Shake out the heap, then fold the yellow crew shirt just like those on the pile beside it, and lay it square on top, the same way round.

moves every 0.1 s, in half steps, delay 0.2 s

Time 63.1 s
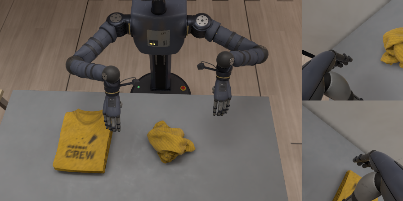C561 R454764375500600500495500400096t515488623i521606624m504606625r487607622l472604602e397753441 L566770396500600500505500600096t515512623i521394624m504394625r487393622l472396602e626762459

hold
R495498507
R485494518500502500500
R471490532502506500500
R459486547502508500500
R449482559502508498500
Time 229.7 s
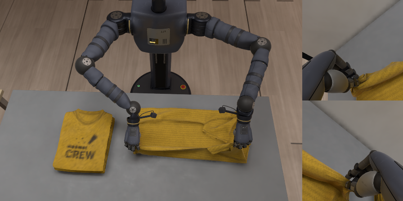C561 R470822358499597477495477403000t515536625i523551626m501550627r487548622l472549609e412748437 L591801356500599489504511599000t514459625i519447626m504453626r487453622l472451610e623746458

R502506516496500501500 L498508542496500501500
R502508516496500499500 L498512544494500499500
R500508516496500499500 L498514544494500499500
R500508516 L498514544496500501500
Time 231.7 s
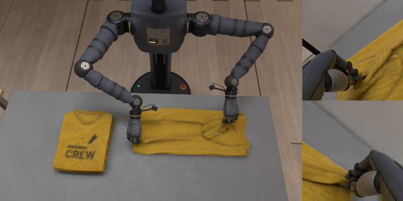C561 R471832371499594466496466406000t515536625i523551626m501550627r487548622l472549609e407756438 L590826397499595470504530595000t515448622i525451625m504454625r487453622l472451610e638757493

L500502502t501505501i498504498
Lt500504501i499504499
Lt500504500i500503499m499498501
Lt500505500i500502499m499497501
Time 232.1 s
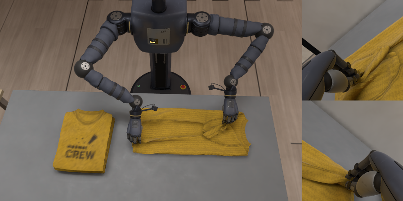C561 R471832371499594466496466406000t515536625i523551626m501550627r487548622l472549609e407757438 L590828398499595469504531595000t514450622i522447626m504452624r487449622l473447610e638757493

Lt499506500i500502499
Lt499504500
R500502500502500500500 L498502500t499504501i500501500
R500506500506500501500 L500508500504500501500t499504501m499496502
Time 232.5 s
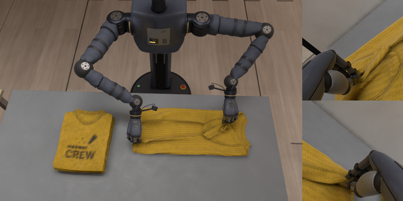C561 R471832371499594466496466406000t515536625i523551626m501550627r487548622l472549609e407757438 L590828398499595469504531595000t514451621i523448626m504453624r487449622l473447610e638757493

R500508500510500499500 L500512502506500501500
R500508502512500500500 L500512502506500499500t498505501
R500508502512500500500 L500512502506500499500i501500500
R500508500512500500500 L500512502506500501500i500499500
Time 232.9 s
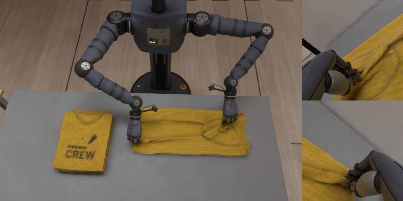C561 R471834371499596471496471404000t515536625i523551626m501550627r487548622l472549609e408756438 L590830398498596472504528596000t514451620i523448626m503453624r487449622l473447610e638757492

R500506500510500499500 L500512502504500501500t498505500i500499500
Lt499500500i499502500m499501502r500504499l500504500
Lt500488496i498509497m500504500
Lt502477490i497516493m501508497
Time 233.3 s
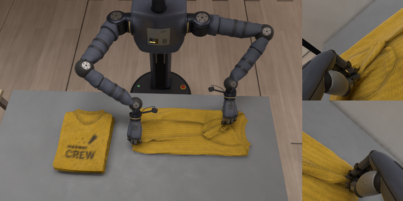C561 R471835372499598479496479402000t515536625i523551626m501550627r487548622l472549609e409755438 L590832398499597475504525597000t514452620i524447626m503453624r487449622l473447610e638758491

Lt503476489i496516492
R500500500t504533485i496480491m503489494l500501500 Lt502482492i495512494
R500500500504500501500t503522490i497490495m502496496r499506501l498506501 L500500502502500500500t502499500i497501499m500498500r500494502l499495500
R500500498506500499500t501500497i499508500m502512499r499513501l498516502 Lt501524507i500485503m500482502r499486501l497481501
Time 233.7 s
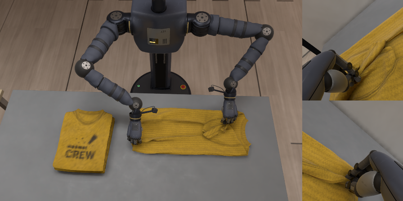C561 R471835372499598479496479402000t515536625i523551626m501550627r487548622l472549609e409755438 L590832398499597475504525597000t514439616i523457622m503457624r487453621l473451610e638758491

R500500498510500499500t501485500i500522500m501520500r499527501l500523501 L500498502502500498500t500540508i499471504m499475503r499477502l499477501
R500500498514500500500t501482500i500522500m502518500r500517500 L500496502502500498500i499473503m500476503r500477500l501480500
R501500496516500500500t500482501i500516499m502513499r502509499l502510499 L500496500502500500500t501535509i499477503m500484502r501487499l502489499
R503498496516500500500t500493500i500507499m501508499r501506499l501507499 L502498500504500501500t502517502i499490499m502490499r501494499l501494499
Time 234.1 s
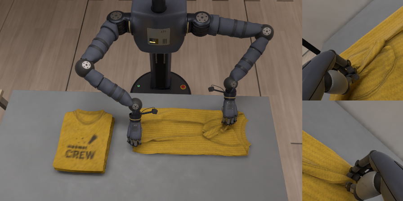C561 R471835372499599485496485401018t515531624i521563626m503564626r486566623l471567611e409754437 L590832399499597477505523597000t513451618i522445624m503441625r486435623l471432611e638757491

R500496498512500500500 Lt501506500i499497499m501494499r501498499
R500498498508500499500e508486497 L500500502
Re504492499 Le503494494
hold
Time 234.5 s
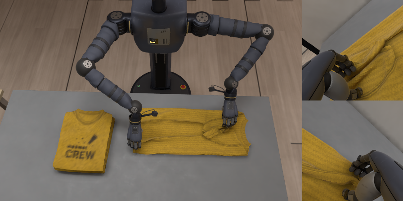C561 R472835371499600496495496400041t515519624i521574625m504574625r487574622l472576610e411751437 L590832399499598479504521598038t515480624i521426625m504427625r487426622l472424610e638757491

hold
hold
hold
hold
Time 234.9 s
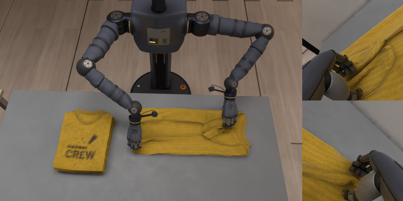C561 R472835371500600497495497400041t515519624i521574625m504575625r487575622l472577610e412751436 L590832399499598479504521598039t515481624i521426625m504426625r488425621l472423610e638756490

hold
R499500504 L500498502502500500500
R501502508 L499496504
R500502514502500500500 L501492508502500500500
R501502518 L503490510504500499500
R501500522504500499500 L504486513504500499500
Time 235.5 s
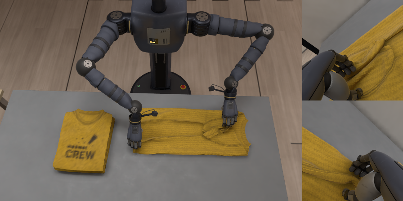C561 R472836372499600497495497400041t515519624i521574625m504575625r487575622l472577610e412751436 L590831400499598480504520598039t515481624i521426625m504426625r488425621l472423610e638756491

R500500526 L506482515504500501500
R502500527502500500500 L508478517506500501500
R504500529502500500500 L512476518508500499500
R501500533 L520472519508500499500
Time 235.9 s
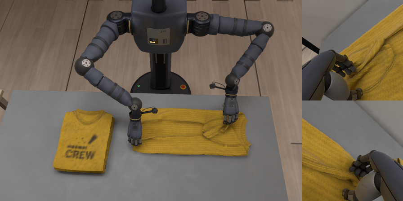C561 R472836378500600499495499400041t515519624i521574625m504575625r487575622l472577610e410750437 L591828403499599483504517599040t515481624i521426625m504426625r488425621l472423610e639756494

R501500533 L525468520506500501500
R502500531 L529468520506500501500
R500498528 L531468521508500499500
R497492524 L530472518508500499500
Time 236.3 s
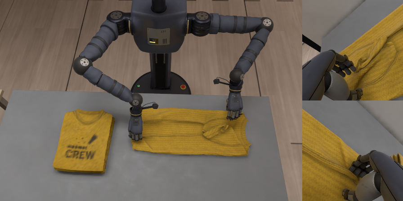C561 R473836385500600500495500400041t515519624i521575625m504575625r487575622l472577610e408750438 L596822407499599488504512599040t515481624i521426625m504426625r488425621l472423610e640756502

R493482519 L528474518506500501500
R486470516 L528476516504500501500
R482460516 L528478516504500499500
R476458511 L524482514506500499500
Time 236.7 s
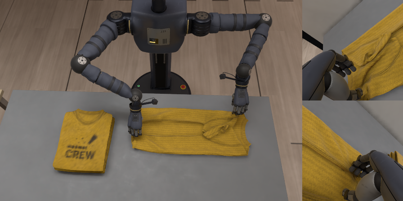C561 R472833389500600500495500400041t515519624i521574625m504575625r487575622l472577610e405748440 L602816412499600493504507600040t515481624i521426625m504426625r488425621l472423610e640757510

R473460504 L523484511506500499500
R467462501e475468523 L521486509
R462460501 L519490509504500501500
R459464502 L515492508504500501500
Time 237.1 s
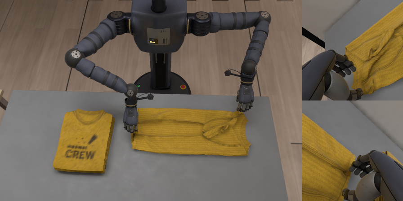C561 R466824391500600500495500400041t515519624i521574625m504575625r487575622l472577610e399743444 L608812415500600497505503600040t515481624i521426625m504426625r488425621l472423610e639757514

R461470503 L513492506
R469476502 L510496503502500500500
R480484501 L506498501
R490492499
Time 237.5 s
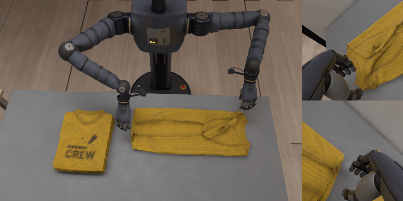C561 R457816392500600500495500400041t515519624i521574625m504575625r487575622l472577610e392737450 L611810416500600499505501600040t515481624i521426625m504426625r488425621l472423610e639757517

R496498499
hold
hold
L493500493500496498500t500499500r500502500l500502500
L484502482500494500500t500494500i500502500m500501500
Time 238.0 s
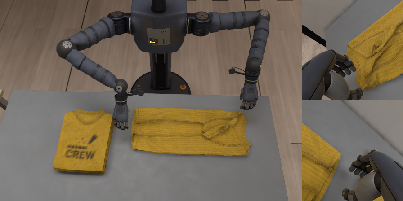C561 R455815392500600500495500400041t515519624i521574625m504575625r487575622l472577610e390736453 L612810416500600500505500600040t515481624i521426625m504426625r488425621l472423610e639757517

L474504470500490500500t500498500m500502500
L467506463500486500500t500493499i500503500
R500500500 L461510458500482500500t500502500i500500501
L458514454500480500500
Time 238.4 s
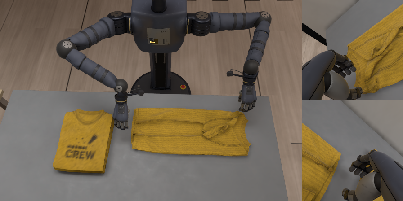C561 R455815392500600500495500400041t515519624i521574625m504575625r487575622l472577610e390736453 L609810413500600500500500600035t515477624i521428625m504427625r488427621l472425610e639756511

L458518452500480500500i500499500
L462520452500480500500
L464522456500480500500
L466524457500480498500e482494425
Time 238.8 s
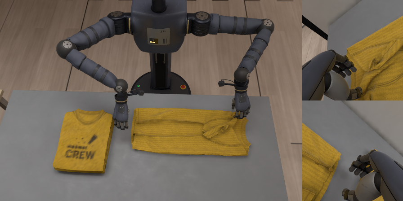C561 R455815392500600500495500400041t515519624i521574625m504575625r487575622l472577610e390736453 L600813403500600500485500599036t515478624i521428626m504428625r488427621l472425610e639754495

L466530457500482498500e478496424
L466538457498484500500e476500428
L471546462498486500500e473506436
L476550468500488500500
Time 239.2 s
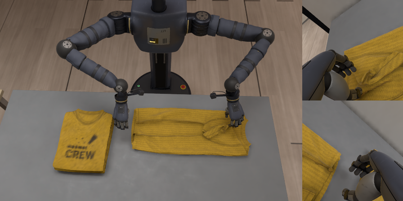C561 R456815392500600500495500400041t515519624i521574625m504575625r487575622l472577610e390736453 L592819393500600501471499596036t515479624i521428625m504428625r488427621l472425610e635754478

L486550484500492500500
L495544495
L498536500500498500500
L500526500
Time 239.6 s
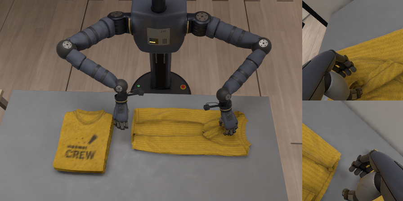C561 R455815392500600500495500400041t515519624i521574625m504575625r487575622l472577610e390736453 L587830386500600500462500593036t515479624i521428625m504428625r488427621l472425610e629756466

L500512500
hold
hold
L500500500
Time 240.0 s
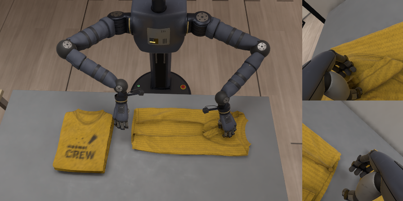C561 R456815392500600500495500400041t515519624i521574625m504575625r487575622l472577610e390736453 L586836386500600500462500592036t515479624i521428625m504428625r488427621l472425610e628758465

Lt500496500i500504500m500504500r500504500l500503500
L500500502i500505500m500505500r500505500l500504500
Lt500496500i500505500
L500500502t500496500i500505500m500505500r500505500l500505500
L500500502i500505500m500505500r500505500l500505500
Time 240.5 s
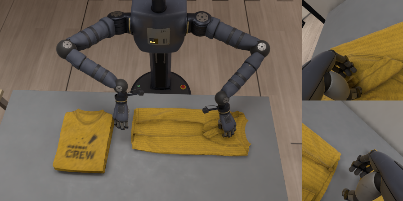C561 R455815392500600500495500400041t515519624i521574625m504575625r487575622l472577610e390736453 L586836386500600500462500592031t515476624i521431625m504431625r488430621l472428610e628758465

L499500504t500497500i500505500r500505500l500506500
Lt500496500i500505500m500505500r500505500l500506499
L500500502t500496500i500505500m500505500r500505500l500506499
L500500502t500496500i500505500m500505500r500505500l500506500
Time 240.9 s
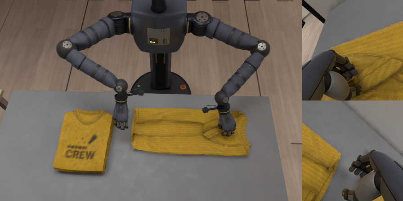C561 R455815392500600500495500400041t515519624i521574625m504575625r487575622l472577610e390736453 L586836386500600500462500592021t515473624i521436625m504436625r488436621l472433610e628758465

L500500502t500496500i500505500m500505500r500505500l500505500
L498500502t500496500i500505500m500505500r500505500l501505500
Lt500496500i500506500m500505500r500505500l501506500
Lt500496500i500506500m500505500r500505500
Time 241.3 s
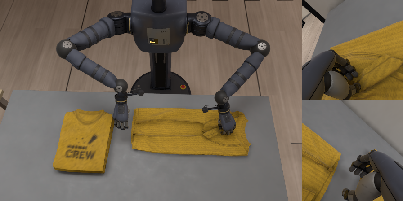C561 R455815392500600500495500400041t515519624i521574625m504575625r487575622l472577610e390736453 L586836387500600500462500592011t515468624i521442626m504442625r488442622l472441609e628758465

Lt500495500i500506499m500505500r500505500l500505500
Lt500495500i500507498m500506500r500505500l500505500
Lt500494499m500506499r500505500
Lt500495499i500503499m500504499
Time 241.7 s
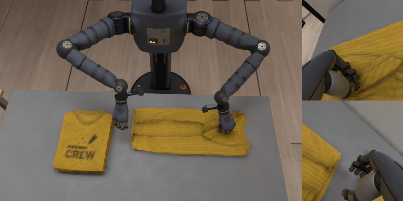C561 R455815392500600500495500400041t515519624i521574625m504575625r487575622l472577610e390736453 L586836387500600500462500592002t515465625i521448626m504447626r488448622l473447609e628758465

Lt501485495i499507497m501505497
Lt503473489i498513494m501508495
Lt504465484i498518492m501511494
hold
hold
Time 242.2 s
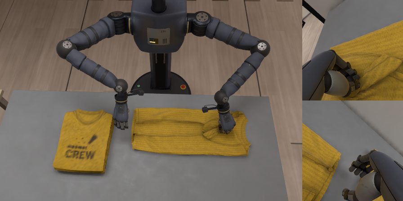C561 R455815392500600500495500400041t515519624i521574625m504575625r487575622l472577610e390736453 L586836387500600500462500592000t515464625i521449626m504449626r488453622l473451609e628758465

Li499520491
hold
L500496502498500500500
L501488504
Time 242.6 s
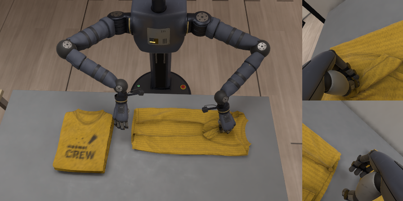C561 R455815392500600500495500400041t515519624i521574625m504575625r487575622l472577610e390736453 L586836387500600500462500592000t515461625i521448626m502451625r488453622l473451609e628758465

L501480506496500497500
L499472510492500497500
L500472516490500497500
L501480520490500497500
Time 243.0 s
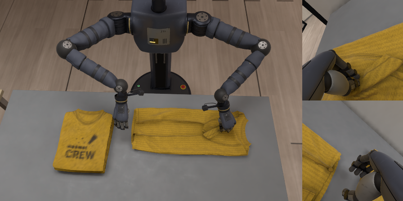C561 R456815392500600500495500400041t515519624i521574625m504575625r487575622l472577610e390736453 L586833388501600498462503592000t516461625i522448626m502452625r488453622l473451609e629758467

L501488524489500494500
L502494529485500494500
L501498533483500494500
L502502531483500494500
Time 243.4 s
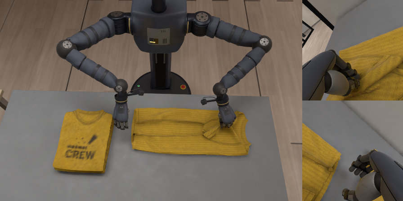C561 R455815392500600500495500400041t515519624i521574625m504575625r487575622l472577610e390736453 L586828392505599489462512592000t516461625i522448626m502452625r488453622l473451609e632757471

L502508529485500492500
L502516527485500492500e503506508
L503520523485500494500e501508506
L502516514486500496500e501508504
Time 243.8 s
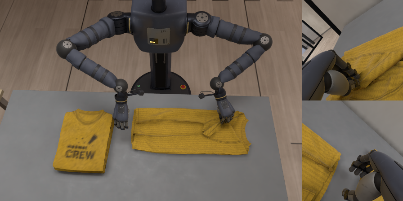C561 R456815392500600500495500400041t515519624i521574625m504575625r487575622l472577610e390736453 L587829398510597476463526589000t516461624i522448626m502452625r488453622l473451609e634759477

L501514510492500497500
hold
hold
hold
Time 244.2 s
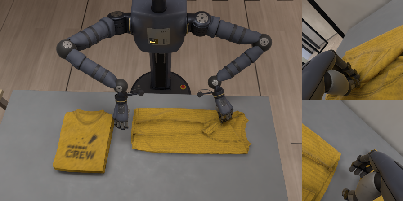C561 R456815392500600500495500400041t515519624i521574625m504575625r487575622l472577610e390736453 L587833401513594468464534587000t516461624i522448626m502452625r488453622l473451609e634761477

L500502500506500503500
L502502498510500503500t502479491i498511495m502501498r499495501l499495501
L502500498512500504500t500499497i499495499m500489500r499487501l498488501
L500500498511500506500t499514500i499486500m501482500r499479500l499481501
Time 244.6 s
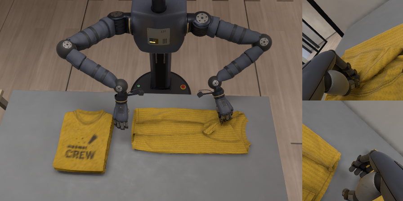C561 R455815392500600500495500400041t515519624i521574625m504575625r487575622l472577610e390736453 L587833401512595471464531588000t516461624i522448626m502452625r488453622l473451609e634761477

L502502498511500506500t499517501i499485500m501485500l500482500
L502502498510500503500t499517501i499485499m501486500r501490499l501490499
L500500498506500503500t499507500i500493499m501493500r501496500l501495499
Lt500501500i500498499m500497500r501498500
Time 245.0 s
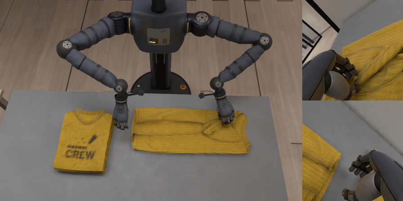C561 R455815392500600500495500400041t515519624i521574625m504575625r487575622l472577610e390736453 L588834401509597479463522590023t515473624i521434626m504435625r487433622l471431610e634759478

Li500501500
hold
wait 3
L499490504502500500500
L499482506506500503500
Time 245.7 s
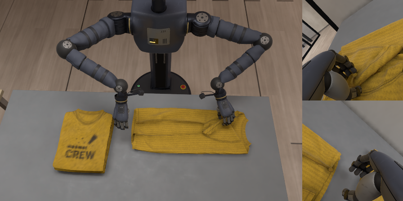C561 R455815392500600500495500400041t515519624i521574625m504575625r487575622l472577610e390736453 L588834401508598481462521590030t515476624i521431625m504431625r488430622l472428610e634759478

L499472506510500503500
L499464504512500504500
L500466502511498506500
L496470499511496506500
